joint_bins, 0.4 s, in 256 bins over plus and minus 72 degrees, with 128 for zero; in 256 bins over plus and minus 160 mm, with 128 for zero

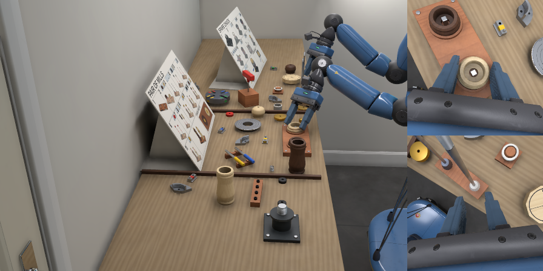R joints 14 13 116 28 -111 134, 532 -227 903, 34 37 -87, 73 -68 0, 34. L joints -23 16 99 -43 -104 -112, 559 177 864, 34 58 -74, 87 -50 0, 52. Torso joints 604. Base. Camera 461 1769 1614, 23 -86 -45, -97 -24 -4

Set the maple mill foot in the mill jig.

128 128 128 128 128 128 91 126 127 126 124 130 131 114 128 128 128 128
